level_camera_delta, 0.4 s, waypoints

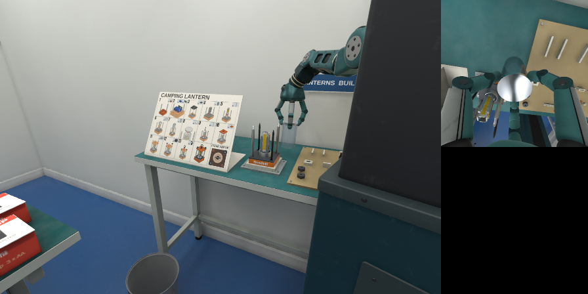R 279 229 865, 0 100 0, 68 0 -74, 54, tips 0 -36 152, 30 17 152, -31 18 152. Base. Camera 370, -1 35 94, 100 2 0

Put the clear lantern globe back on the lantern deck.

R490376494500497500485t500508498i489494497m511494497 B500500500
